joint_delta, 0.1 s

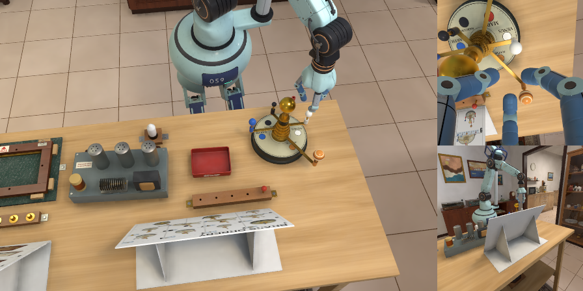R joints -23 12 102 -3 58 -16, 413 180 234, 0 2 -100, 77 64 1, 29, tips 0 -23 147, 19 12 147, -20 11 147. Torso joints 257. Base. Camera 1021 -271 1128, -51 14 -85, 26 96 0

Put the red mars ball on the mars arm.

R548515458508527448499t500500500i500500500m500500500 B500500500
